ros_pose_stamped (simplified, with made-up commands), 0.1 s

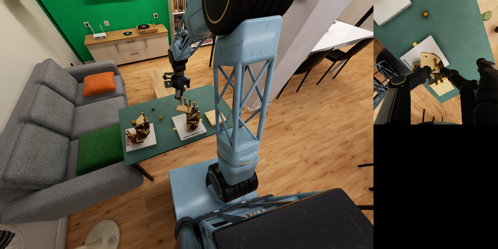R 646 62 1035, 6 -2 -100, 87 -49 6, 19, tips 0 -22 175, 30 103 173, 0 20 178, -30 103 172. Base. Camera 9 185 1638, 54 -14 -83, -25 -97 0
pose: {position: {x: 0.6463, y: 0.0625, z: 1.0351}, orientation: {x: 0.863, y: 0.504, z: 0.020, w: 0.022}}
gripper: {position: 0.0185}
thumb: {thumb_x: 0.0000, thumb_y: -0.0223, thumb_z: 0.1755}
index: {index_x: 0.0303, index_y: 0.1026, index_z: 0.1727}
middle: {middle_x: 0.0000, middle_y: 0.0196, middle_z: 0.1781}
ring: {ring_x: -0.0303, ring_y: 0.1033, ring_z: 0.1723}
base: {forward: 0.0000, left: 0.0000, turn_left: 0.000}

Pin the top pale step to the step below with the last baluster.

pose: {position: {x: 0.6464, y: 0.0631, z: 1.0349}, orientation: {x: 0.863, y: 0.504, z: 0.019, w: 0.022}}
gripper: {position: 0.0200}
thumb: {thumb_x: 0.0000, thumb_y: -0.0228, thumb_z: 0.1757}
index: {index_x: 0.0303, index_y: 0.1188, index_z: 0.1621}
middle: {middle_x: 0.0000, middle_y: 0.0205, middle_z: 0.1784}
ring: {ring_x: -0.0303, ring_y: 0.1199, ring_z: 0.1609}
base: {forward: -0.0001, left: 0.0000, turn_left: 0.000}
